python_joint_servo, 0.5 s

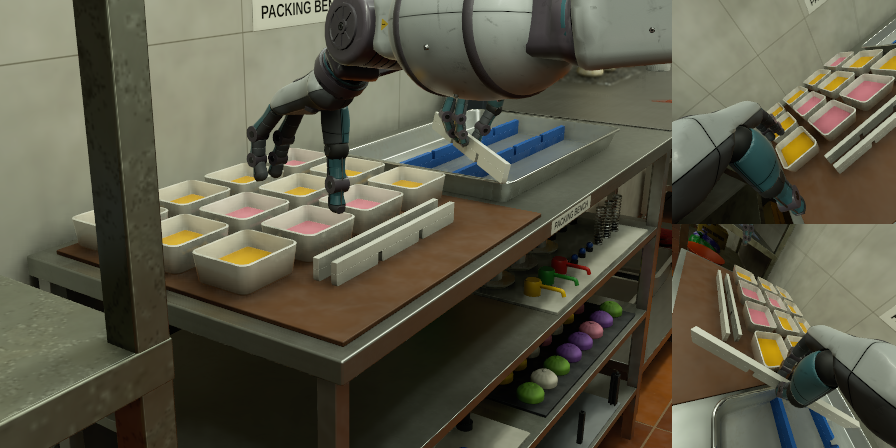R joints 74 45 -75 108 59 -50 15, 675 -50 121, 12 4 -99, 65 76 11, 4, tips 21 47 153, 30 72 155, 6 72 155. L joints 31 87 -30 107 75 -39 12, 622 535 178, 13 -2 -99, -97 19 -13, 111, tips 21 8 153, 30 -123 155, 5 -124 154. Torso joints 559. Base. Camera -26 1367 479, 55 -77 -32, -81 -58 0
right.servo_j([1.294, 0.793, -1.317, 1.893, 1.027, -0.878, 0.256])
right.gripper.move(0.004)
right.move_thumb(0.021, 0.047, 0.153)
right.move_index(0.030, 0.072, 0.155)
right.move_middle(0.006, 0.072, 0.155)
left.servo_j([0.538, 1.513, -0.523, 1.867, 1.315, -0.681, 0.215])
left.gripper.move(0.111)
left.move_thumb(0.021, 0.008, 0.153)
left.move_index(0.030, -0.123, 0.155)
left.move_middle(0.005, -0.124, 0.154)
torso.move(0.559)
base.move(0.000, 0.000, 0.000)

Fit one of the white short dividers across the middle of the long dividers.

right.servo_j([1.327, 0.877, -1.280, 1.649, 1.601, -0.918, -0.521])
right.gripper.move(0.000)
right.move_thumb(0.023, 0.067, 0.146)
right.move_index(0.029, 0.056, 0.149)
right.move_middle(0.006, 0.064, 0.151)
left.servo_j([0.539, 1.513, -0.523, 1.868, 1.314, -0.683, 0.216])
